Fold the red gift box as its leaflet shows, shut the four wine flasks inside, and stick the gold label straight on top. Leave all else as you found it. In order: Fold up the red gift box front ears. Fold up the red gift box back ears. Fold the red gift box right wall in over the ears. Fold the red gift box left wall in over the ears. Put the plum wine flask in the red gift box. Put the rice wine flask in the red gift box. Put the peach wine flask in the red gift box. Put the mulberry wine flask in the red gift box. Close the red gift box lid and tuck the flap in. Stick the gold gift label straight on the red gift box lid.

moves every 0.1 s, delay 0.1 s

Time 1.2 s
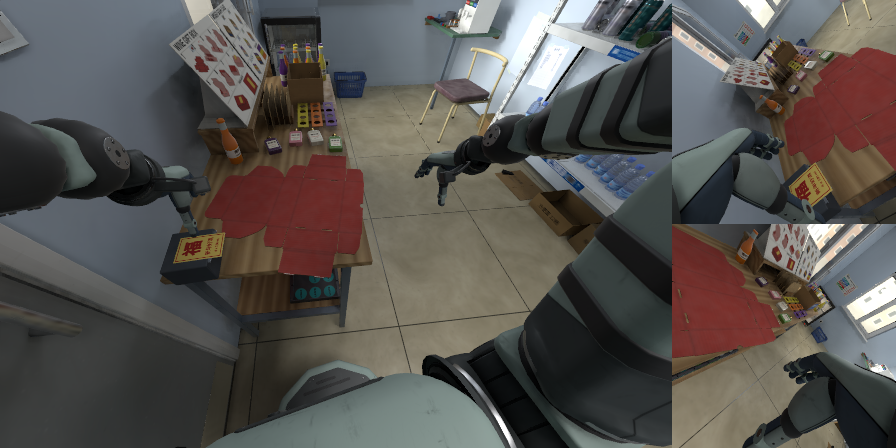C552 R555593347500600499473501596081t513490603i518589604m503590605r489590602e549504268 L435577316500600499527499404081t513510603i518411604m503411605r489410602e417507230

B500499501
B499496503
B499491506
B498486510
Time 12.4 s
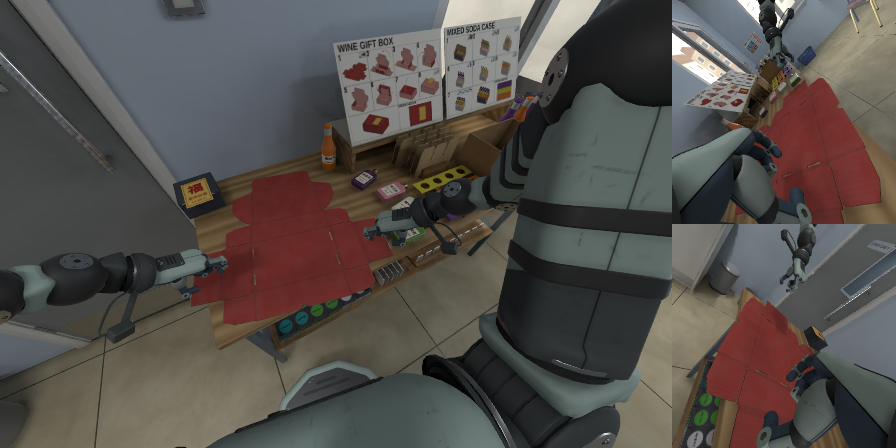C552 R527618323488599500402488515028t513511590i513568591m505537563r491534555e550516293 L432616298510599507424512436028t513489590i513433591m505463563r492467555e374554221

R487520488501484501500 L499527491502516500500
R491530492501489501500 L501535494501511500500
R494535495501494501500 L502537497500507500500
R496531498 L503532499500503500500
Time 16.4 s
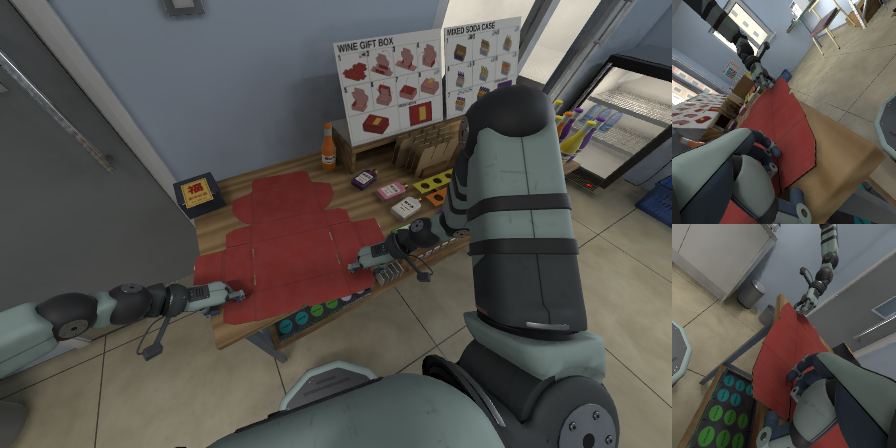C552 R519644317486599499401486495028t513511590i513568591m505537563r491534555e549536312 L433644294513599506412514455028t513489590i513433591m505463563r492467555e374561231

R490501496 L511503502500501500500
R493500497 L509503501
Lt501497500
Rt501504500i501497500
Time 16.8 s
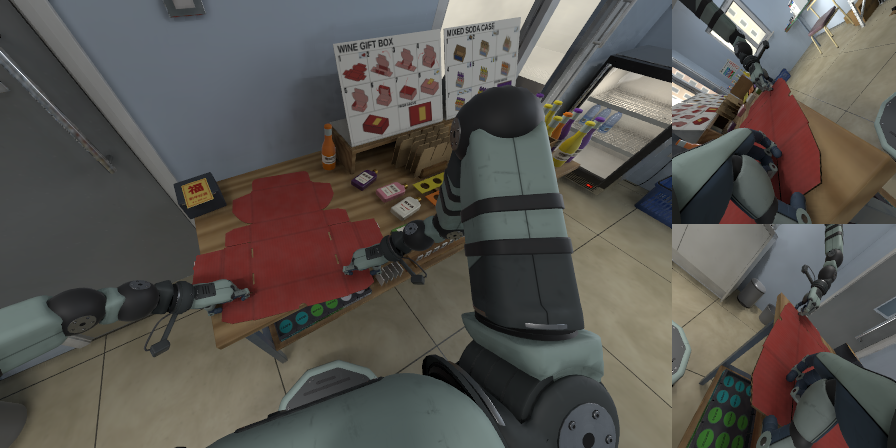C552 R516645316487599500401487495032t512508591i513568591m505537563r491534555e546537312 L435643295511599506411513455032t512493591i513433591m505463563r492467555e374560235

Rt501509499i501493499m500500497r500500498 Lt502494499
R496499498t501513498i501490497 Lt502493499
R496496498t501511498i500494498r500500497 L505500500
R495491499t501503499i499506501m500500502r500500501 L506496501t502492498
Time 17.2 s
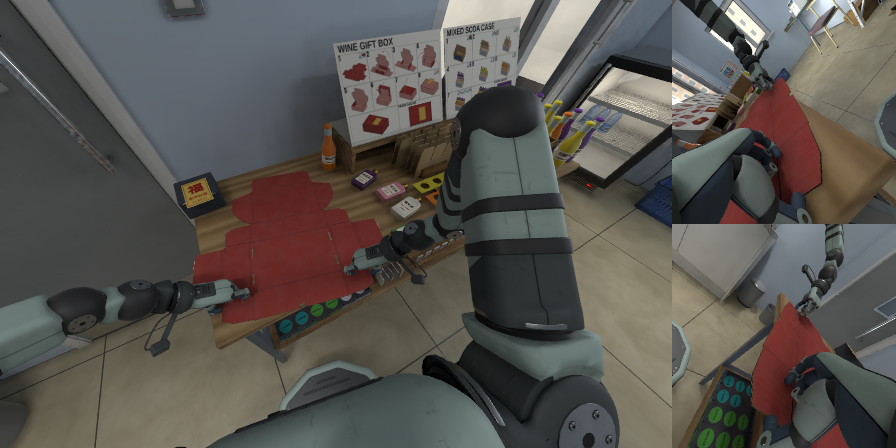C552 R516645316487599500401487495026t511509591i514560589m505537560r491534554e546537312 L435643295511599506411512455032t512493591i513433591m505463563r492467555e375560235

R497488504499500504500t502502499r500500502 L508492506502500496500t502491498
R498491504499500505500 L508492506503500496500t502490497
Rt503505498 L507494503502500497500t502491496
Lt502491496
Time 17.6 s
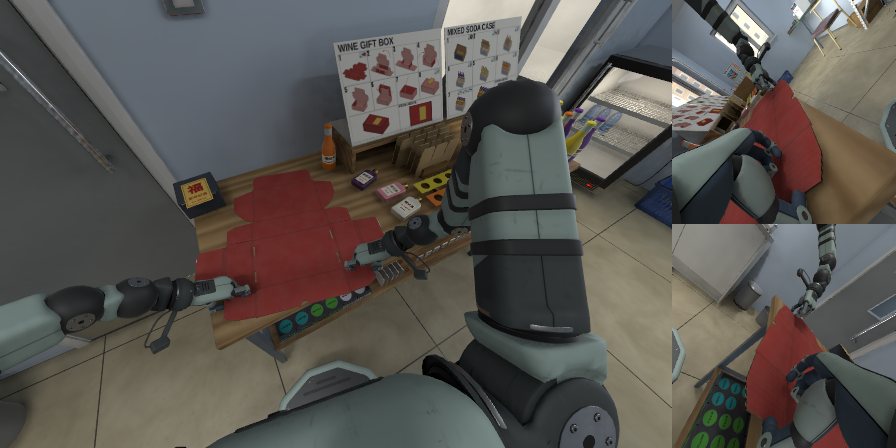C552 R517641318484599499401484496032t511507592i513566591m505537562r491534555e549535310 L436642296514599507412515455031t513491592i513433591m505463563r492467555e375560234

Rt503507497 Lt502491495
R500500499500500500500 L500499499500500500500
Rt504508496
R499499499 L503499500
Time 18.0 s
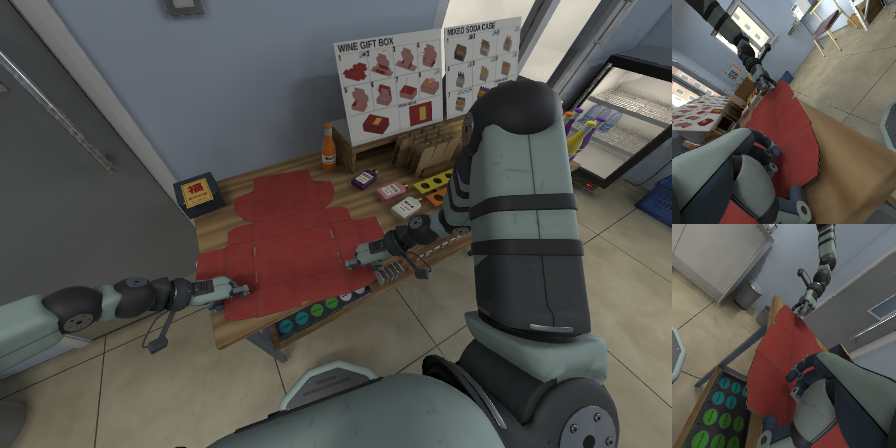C552 R518642318485599499401485496030t512510591i513567591m505537562r491534555e549535311 L435641296514599507412516456026t514486590i513433591m505463563r492467555e375560234

hold
Rt502505497 Lt500497497
Lt500498497
R493496498500500503500t502504497 L509496503502500498500
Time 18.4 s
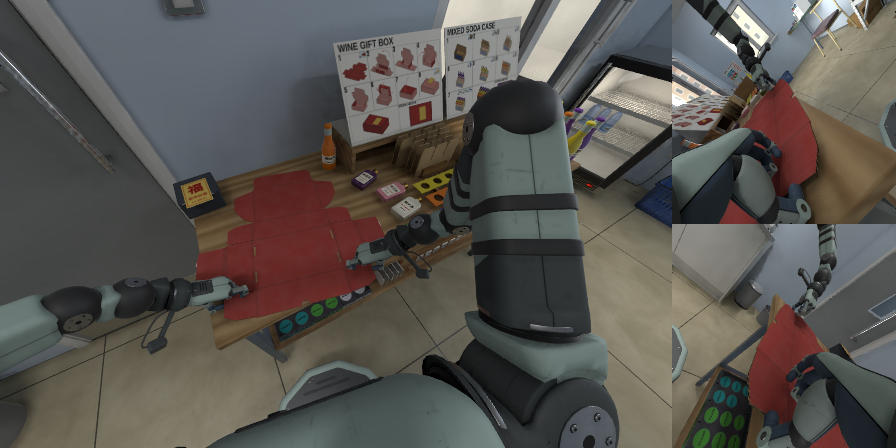C552 R518641318485599500401485496028t513512591i513567591m505537562r491534555e549535310 L435642296514599507412515455025t514486590i513433591m505463563r492467555e374560233

R489493500499500506500 L515493508503500496500t500499498
R487489506499499509500 L515488514504500493500
R486488512499499510500 L511486519504501492500t500496497
R494488512499500509500t499499500 L503488515504500493500t500502500
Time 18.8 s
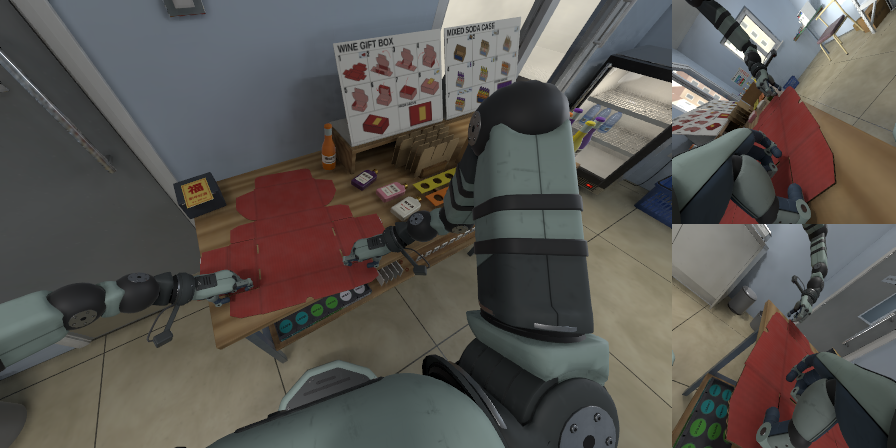C552 R515639320478598499403478495025t515514589i513567591m505537562r491534555e551535311 L439639299519598510413522456025t514486589i513433591m505463563r492467555e375560236

R497486505499500509500t498495501 L502486506505500492500t499505501
R498486499500501507500t498495502 L503486500504499494500
R498488497 L504488499t500503501
R504493500500500501500 L497493498500500499500
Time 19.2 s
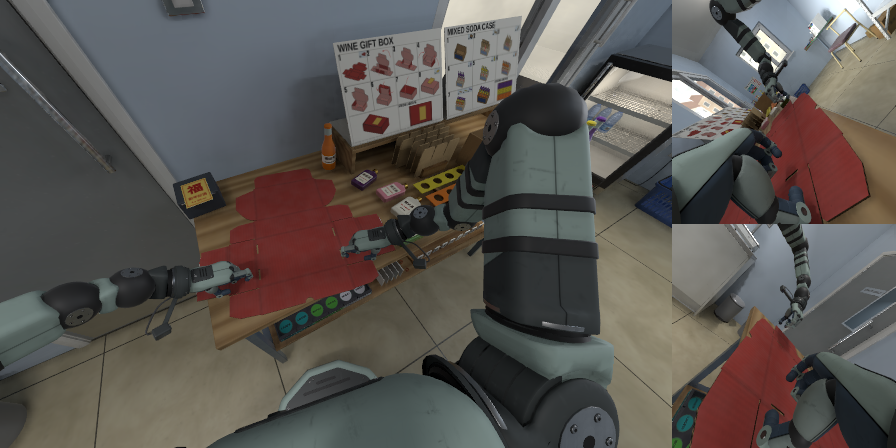C552 R512634322467594498406467496027t514512590i513567591m505537562r491534555e556536310 L440634303529595515415532458027t513488590i513433591m505463563r492467555e374561234

R512498503 L488498496
R517503505500500499500 L484503496
R517508504 L485507495499500502500
R512508502500500499500 L490507496
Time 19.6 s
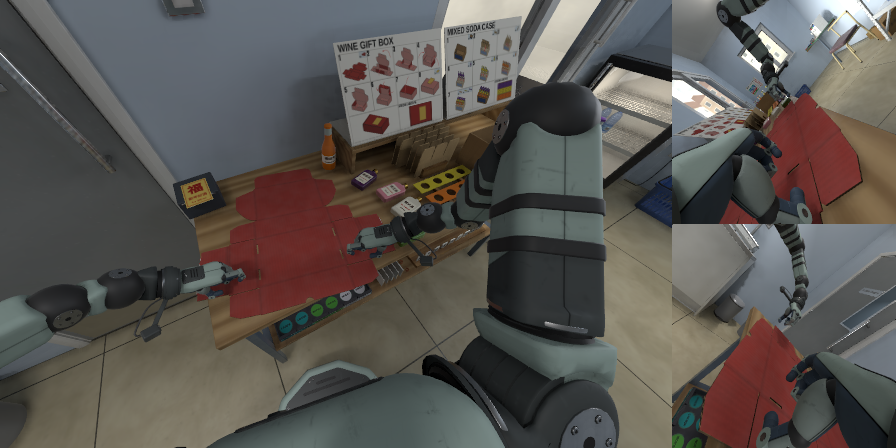C552 R517633324467594498406467496028t513511591i513567591m505537562r491534555e559535310 L436633302530594515416533458029t513489591i513433591m505463563r492467555e374562231

R505504500500500499500
hold
R500499499
hold
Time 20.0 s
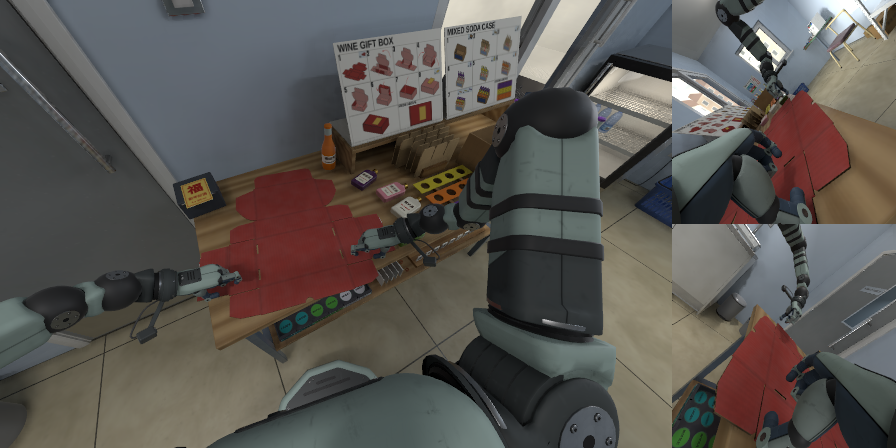C552 R519635324468595498405468496028t513511591i513567591m505537562r491534555e560537310 L434634302528595514415531457029t513489591i513433591m505463563r492467555e373562230

R504507497501500495500 L502507495498500504500
R507518494501499489500 L503518490496499509500
R504523491501499487500 L507523489495499511500
R499521490501499489500 L511521491495499510500
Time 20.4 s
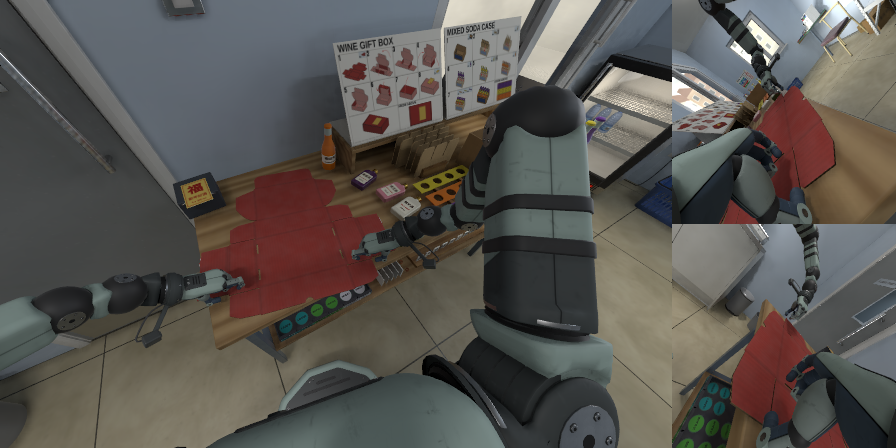C552 R520638323475597499403475495028t513511591i513567591m505537562r491534555e557536311 L434638300522597512414525456029t513489591i513433591m505463563r492467555e374561232

R494513491501500493500 L513514496496499507500
R491505494500500497500 L514505500
R491501496t501499500 L511500501
R495498498 L507496500
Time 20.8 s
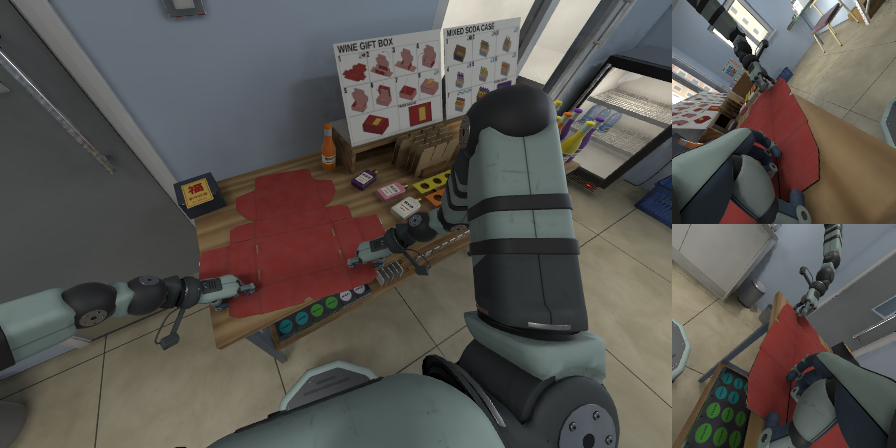C552 R518643321487599500401487494028t512511591i513567591m505537562r491534555e549536312 L438644299512599507412513454030t512491591i513433591m505463563r492467555e376559239

R499493499500500503500 L504492500502500497500t501498499e497504492
R501488498500500507500t501500500 L502487499504500495500e496507487
R500486498500500509500 L501486498504500493500t500499500e495507485
R499486498499500508500 L502486499504500492500
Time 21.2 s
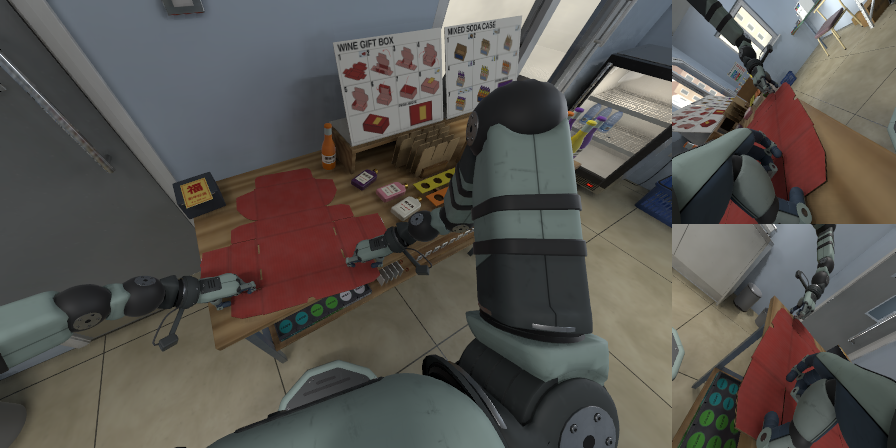C552 R517640320481598499402481494029t513511591i513567591m505537562r491534555e550535310 L440640298516598509413519455028t513489590i513433591m505463563r492467555e375560236

R499487499499500508500 L502486500504500492500
R499487499499500509500 L503486501504501492500t500501500
R498487499500500507500 L504487500503500494500
R498489498500500504500 L504489500
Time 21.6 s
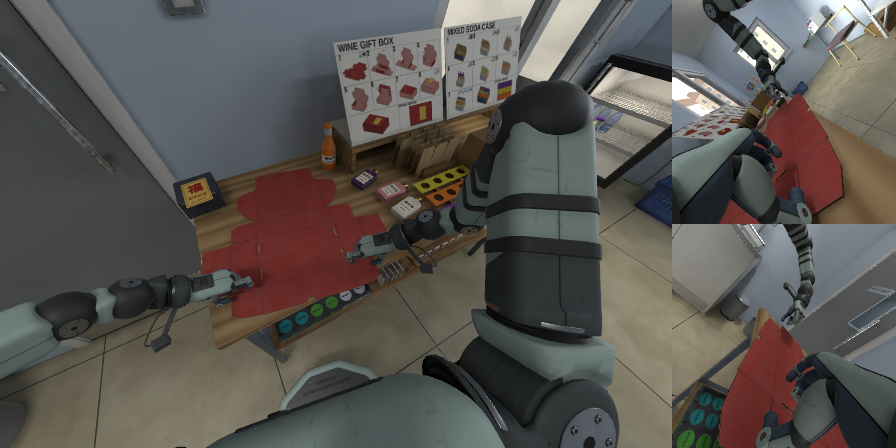C552 R516635319471596498405471494029t513511591i513567591m505537562r491534555e557535310 L441635299527595514415530456028t513489591i513433591m505463563r492467555e374562231

R503493500 L497492498
R512498502 L489497496
R516503504500500499500 L484503495
R516507504500500498500 L485508495500500502500
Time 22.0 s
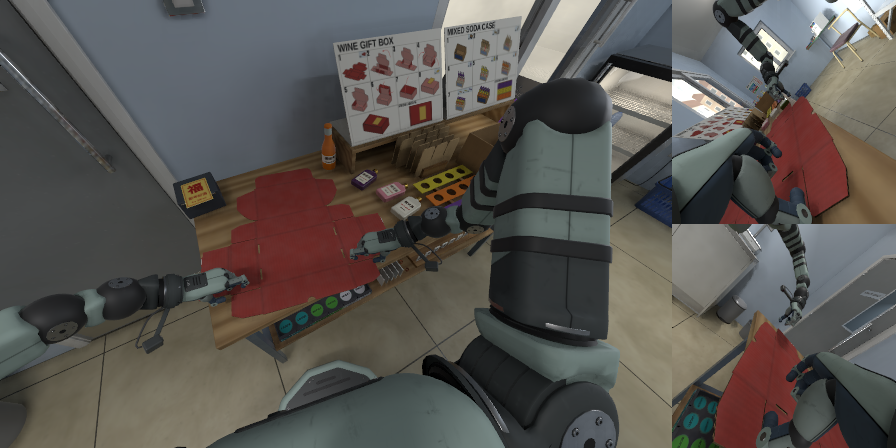C552 R519632320467595498406467495029t513511591i513567591m505537562r491534555e560534309 L439632298529594515416533456029t513489591i513433591m505463563r492467555e373563227

R511507503 L489507496
R505504501 L496504498499500501500
L500501499
hold
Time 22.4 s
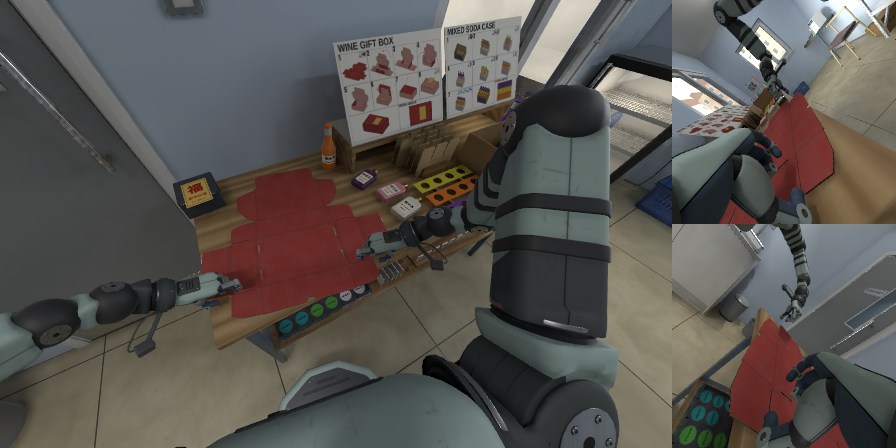C552 R522635321469595498405469495029t513511591i513567591m505537562r491534555e562536310 L435635297527595515416531456029t513489591i513433591m505463563r492467555e372564225

hold
R501501501501500498500 L500501500499500502500
R501504503501500495500 L500504502498500505500
R501509507501500491500 L500508506496500508500
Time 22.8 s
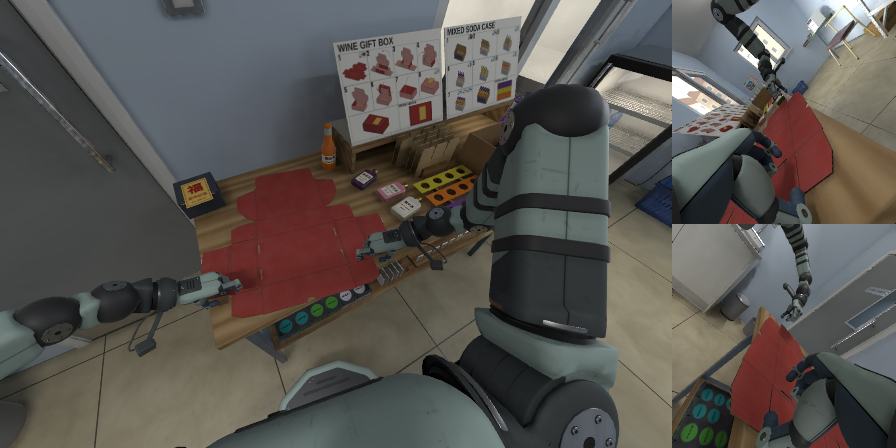C552 R522635322471596499404471494029t513511591i513567591m505537562r491534555e561536310 L435635297526596514415529456029t513489591i513433591m505463563r492467555e373564226

R501513510501500488500 L499513509494500511500
R501516508501500489500 L499516507495500509500
R501517504 L500516503498500505500
R501513500500500498500 L500513500
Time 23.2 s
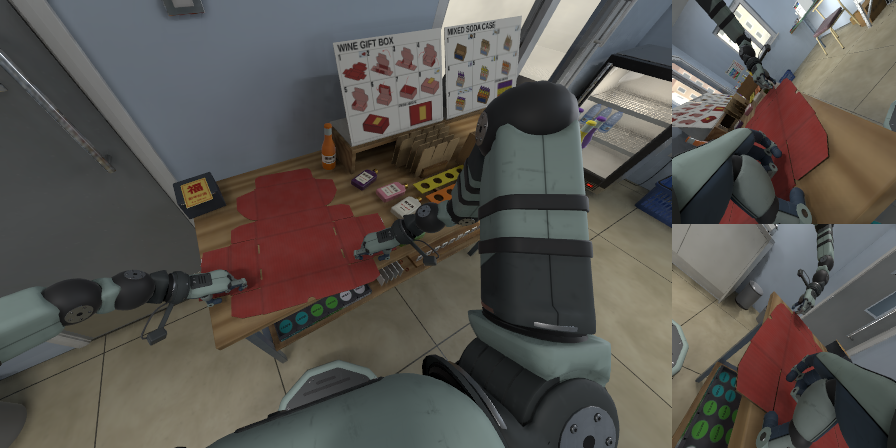C552 R523641325485599499401485494029t513511591i513567591m505537562r491534555e554535310 L434641300513599507412515454029t513489591i513433591m505463563r492467555e375559235

R501508499 L501509499500500501500
R501504499 L501504499
hold
Rt500499500
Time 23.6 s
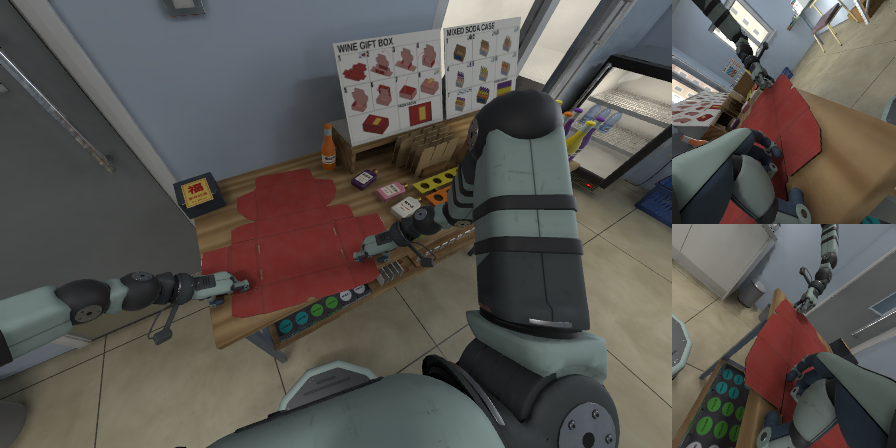C552 R523644326486599500401486494028t513512590i513567591m505537562r491534555e553538313 L434644301512599507412514454028t513489590i513433591m505463563r492467555e375559238

hold
hold
R496502498 L505503501
R491502497 L510503502
R487502495 L514503503
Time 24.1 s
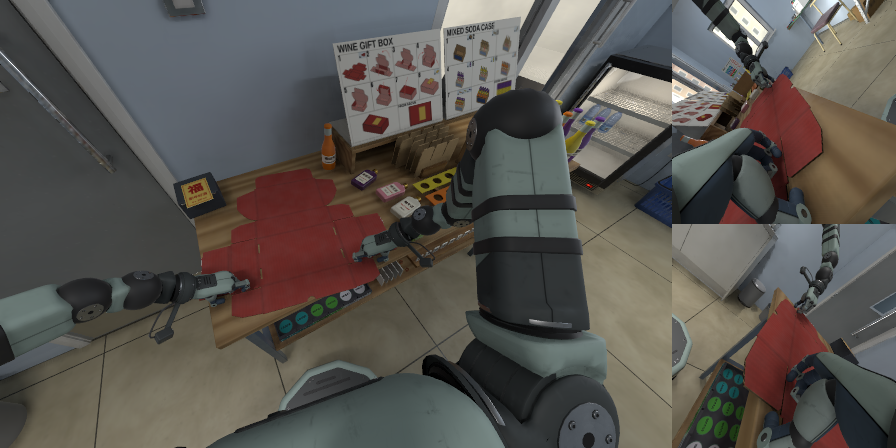C552 R522644326486599500401486494028t513511590i513567591m505537562r491534555e552538313 L435644301511599507412513454029t513489590i513433591m505463563r492467555e376559239

R486502495 L515503502t501500500
R490502496 L512503501
R493502497t501501500 L508503500
Rt502503500 Lt503496500
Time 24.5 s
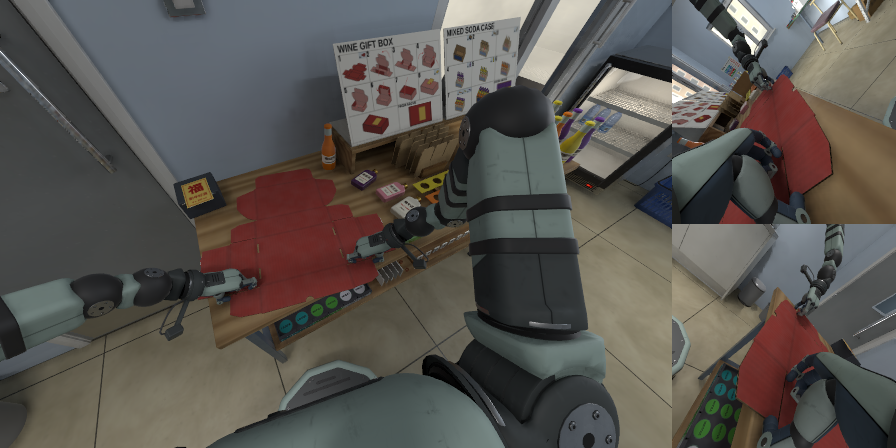C552 R519644325487599500401487494031t512508591i513567591m505537562r491534555e549537313 L438643302511599507412513454031t511492591i513433591m505463563r492467555e377558243

L505504500500500498500
Rt503505499 Lt503494499
R495500497t503506499 L506501499
R495497497 L506497500t503493498
R492492498499500504500t503507498 L504492501502500496500t504492498
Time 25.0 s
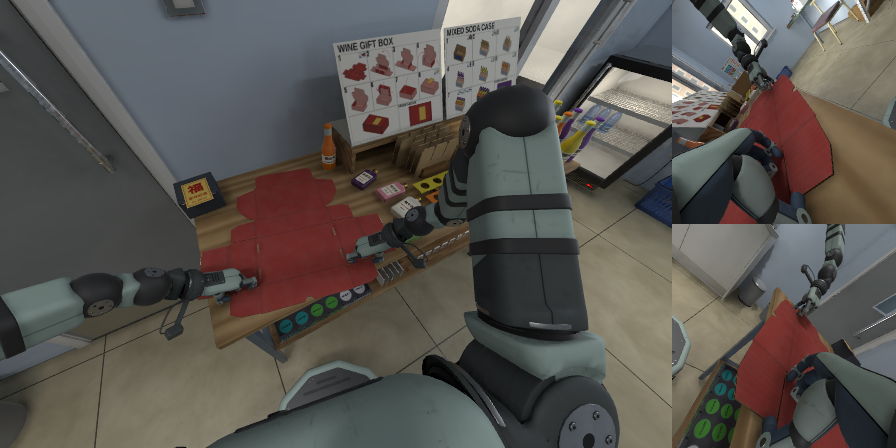C552 R519643325488599500401488494032t512507592i513567591m505537562r491534555e549536312 L438643302511599506412513454032t512492591i513433591m505463563r492467555e377558243

R488487500499500508500t502508497 L500488503504500493500
R486484503499499510500t502510496 L499485506505500492500t503491497
R486484506499499511500 L501484509505500491500t502491496
R487485504499500511500t501511495 L505484509505501491500t502490495
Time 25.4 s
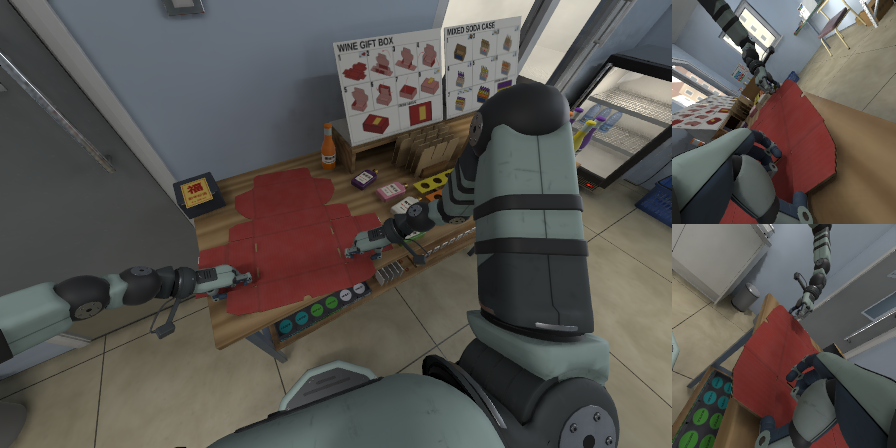C552 R516639326480598499402480494032t514507592i513567591m505537562r491534555e552536311 L436639304518598511413521454032t513493592i513433591m505463563r492467555e376559239

R489486500499500511500 L508485506505501491500t502489495
R492488498499500508500t500506496 L508488502503500493500t500495497
R497488498t499496501 L504489499t498504501
R504492499t499494502e501497499 L497492497t498506502e498503493
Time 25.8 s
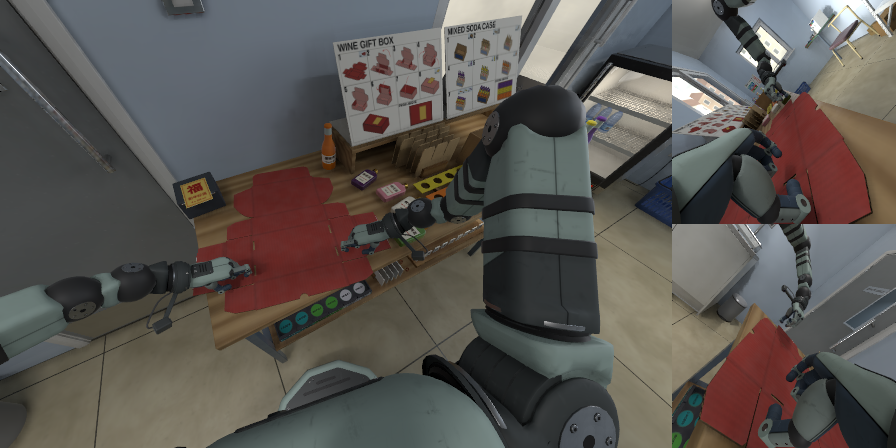C552 R512633327468595498406468494022t514518588i513567591m505537562r491534555e557536310 L439633306529595515416532456022t515483588i513433591m505463563r492467555e375561236

R514497502t499494502e504502501 L488497495
R518503505t499497501e509505502 L483503494500500501500t499503501
R517508505501501499500 L484508495499500502500
R512508503501501498500 L490507497
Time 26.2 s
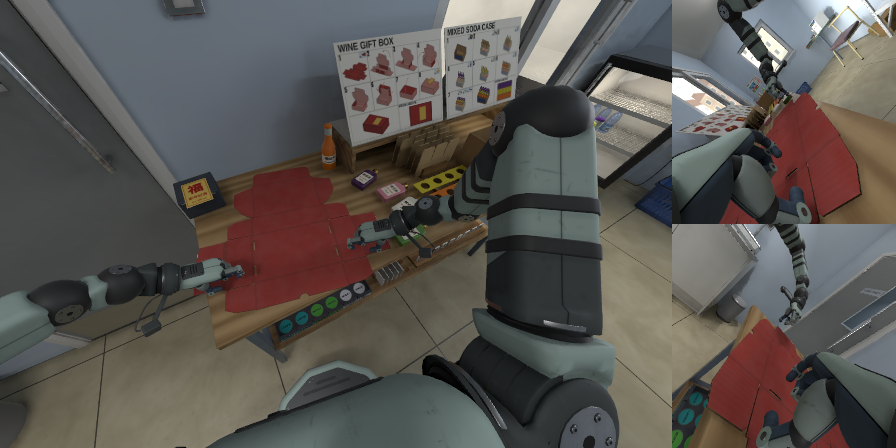C552 R517633328468595498406468494028t513511590i513567591m505537562r491534555e559536311 L434633304528595515416532456028t513488590i513433591m505463563r492467555e374562232

R505504501500500499500 L495503498
hold
hold
R499502498500500498500 L501502499499500502500
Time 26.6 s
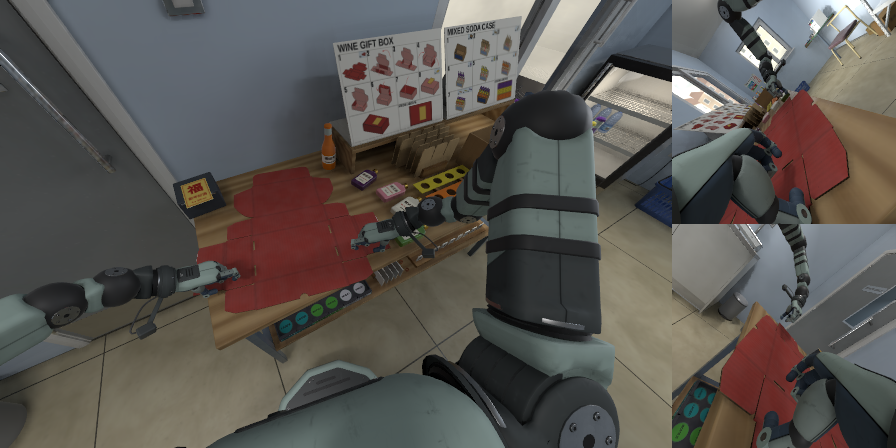C552 R519635329469595498405469494028t513511590i513567591m505537562r491534555e560538311 L432635304527595515416531456028t513489591i513433591m505463563r492467555e373563231

R498505496501501495500 L500505500498500504500
R496510495501501491500 L499510500496501508500
R494514494501501489500 L498514499495501510500
R494516494500501490500 L500516499496501509500
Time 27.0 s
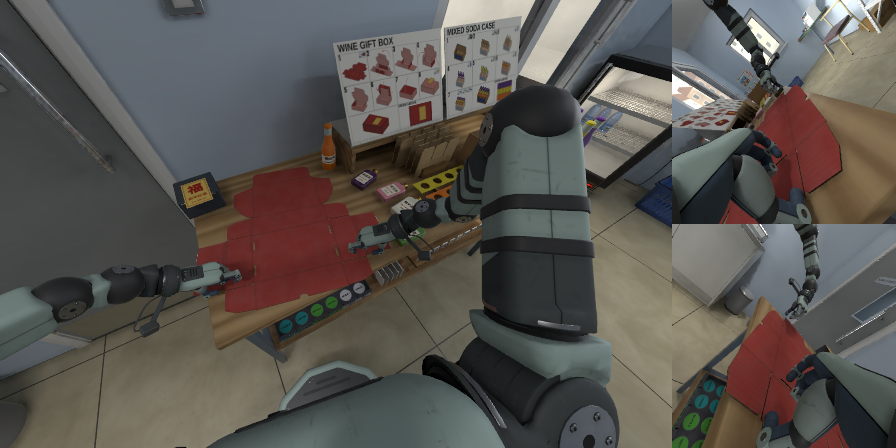C552 R518638328478598499403478495028t513511590i513567591m505537562r491534555e555536311 L431638304520597510413522456028t513489591i513433591m505463563r492467555e374561234

R495516495500501493500 L501515500497501506500
R497512497 L502511500
R497508498 L503507500
R493503497 L509503501
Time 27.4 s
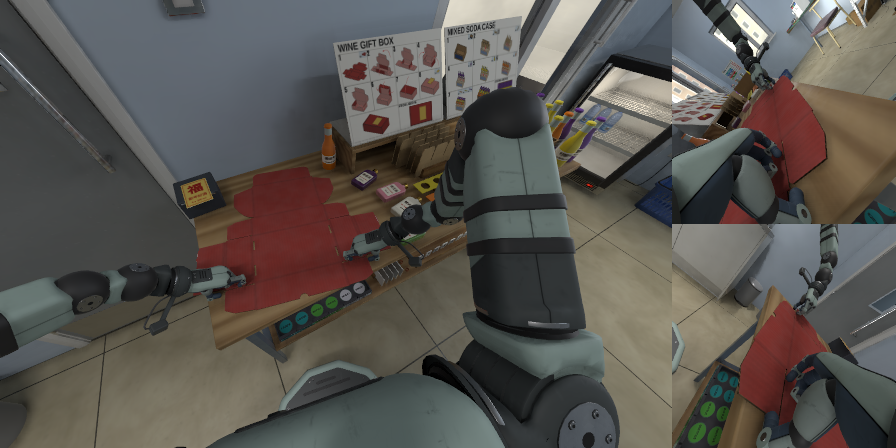C552 R516644326486599499401486496028t513511590i513567591m505537562r491534555e548537312 L431644304513599507411515456028t513489591i513433591m505463563r492467555e376559240

R488502495 L514503502
R490502497 L511503502t501500500
hold
Rt502504499 L506504501500500499500t502495499
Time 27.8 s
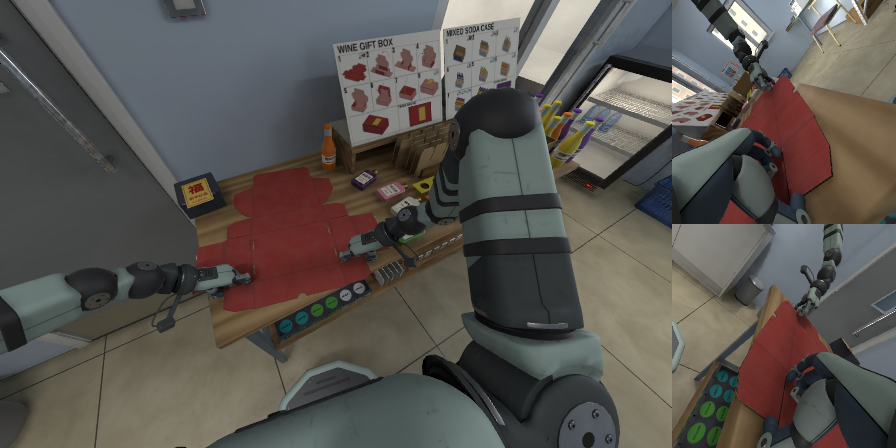C552 R514644326488599500401488496032t511507591i513567591m505537562r491534555e546537313 L433644306512599507411513456033t511493591i513433591m505463563r492467555e377559243

Rt502505499 Lt503494499
Rt502506499 L506504500t503493499
R495502498 L506503500t503492498
R495499497t502507498 L506500500t503492498
R494496497t502508498 L507497500t503491498
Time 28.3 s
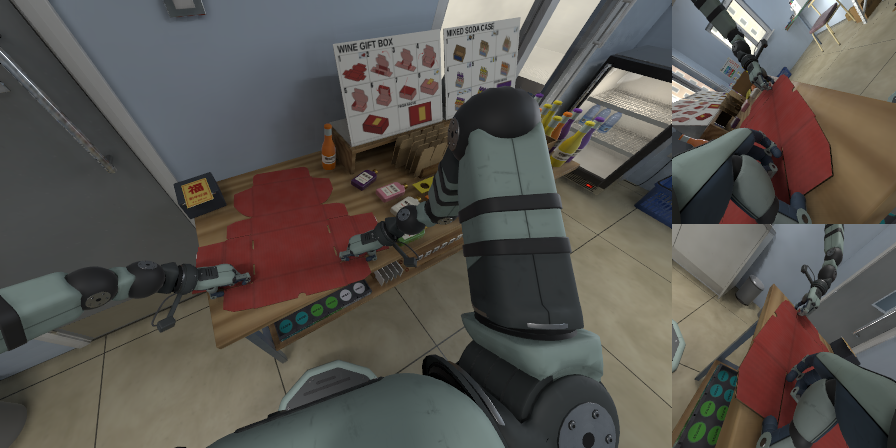C552 R514644327488599500401488496032t512508591i513567591m505537562r491534555e546537313 L433643306511599507411513456032t512493591i513433591m505463563r492467555e377559243

R494495497 L508496500
Rt502509497 Lt502491497
Lt502490496
Rt503510495
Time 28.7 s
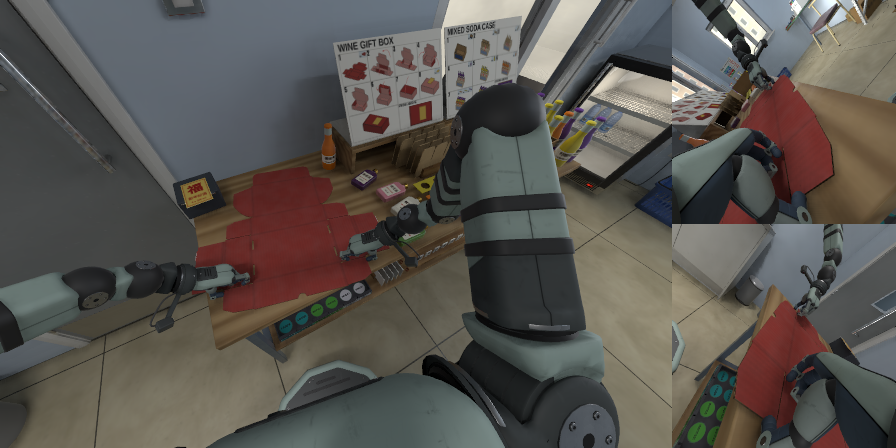C552 R514643326488599500401488496032t512508592i513567591m505537562r491534555e546536311 L433643305511599506411513455032t512492592i513433591m505463563r492467555e377558242

L507497500t503490495
R493494497t503510494 L508493500t503490494
R492491496t502510494 L508490500
Rt502510493 L509491500t502490493
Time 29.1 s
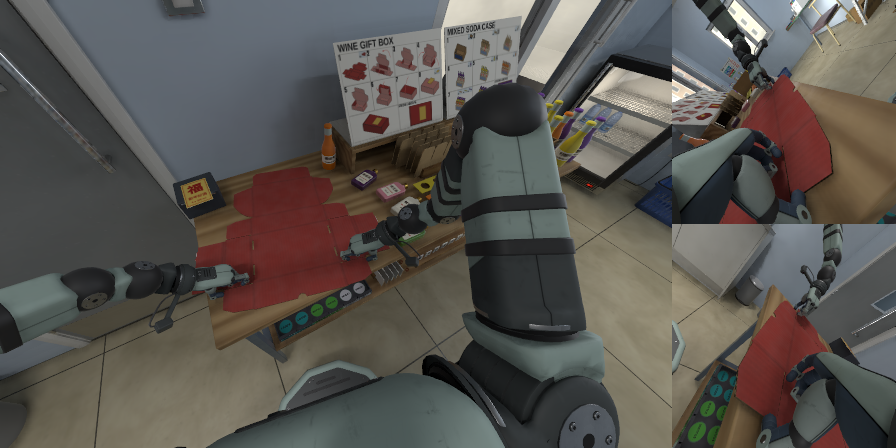C552 R515642326488599500401488496030t513509592i513567591m505537562r491534555e546536311 L433643304511599506411513455030t513491592i513433591m505463563r492467555e377558241

R492496496
hold
R491498496t502509493 Lt502491493
L510497501
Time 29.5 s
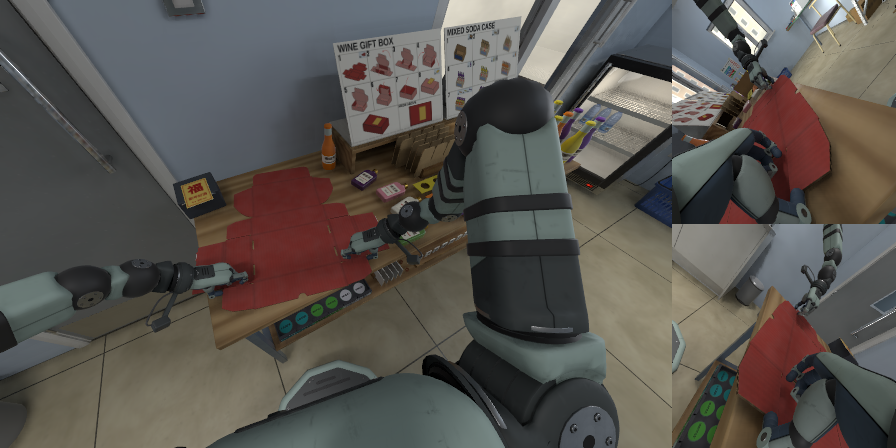C552 R515641326488599500401488495029t513511592i513567591m505537562r491534555e546534310 L433641305511599506411513455029t513489592i513433591m505463563r492467555e377558241

R490493495500500505500 L510492500502500496500
R490488495499500508500t502508493 L510487500504500493500t502492492
R489485495499500511500 L511485500505500491500t502492493
R489487495499500511500 L512487501504501491500
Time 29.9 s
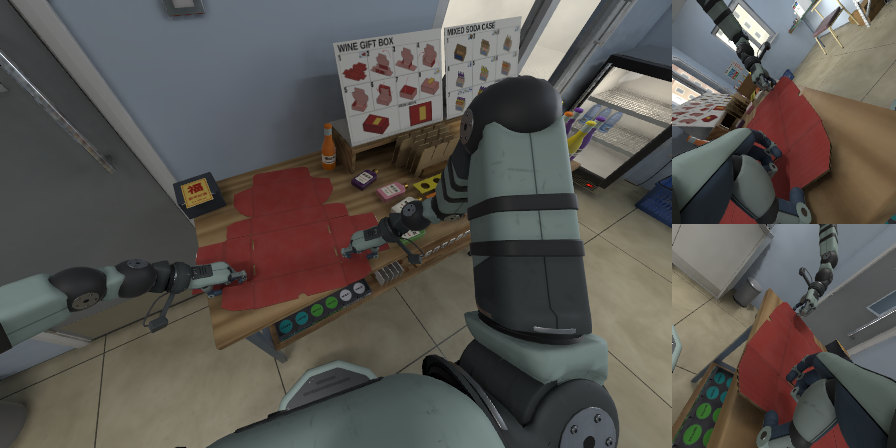C552 R515638326484599500401484495027t513512590i513567591m505537562r491534555e548534310 L433639305515599508412517455027t513488591i513433591m505463563r492467555e376558238

R489493495499500508500t501505495 L512493501503501494500
Rt501502496 Lt501497496
R491504497499500503500t501499498 L509505500500500498500t501500497
Rt501497499 Lt501502498
